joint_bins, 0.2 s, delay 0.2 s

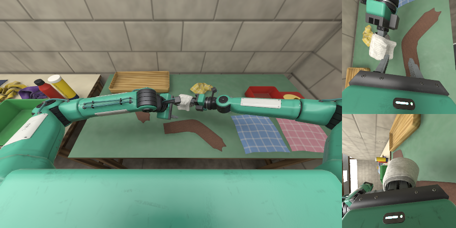R joints 76 53 -105 112 147 0 174, 575 -82 161, 41 84 -35, 17 -45 -87, 4. L joints 64 33 -79 126 49 -64 165, 485 -28 188, 34 -56 -76, -86 13 -49, 56. Torso joints 680. Base. Head 0 54. Camera 128 -1 660, 58 0 -81, 0 -100 0

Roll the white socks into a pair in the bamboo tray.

128 128 128 128 128 128 128 1 135 130 130 127 141 123 122 159 128 128 128 128 128 128
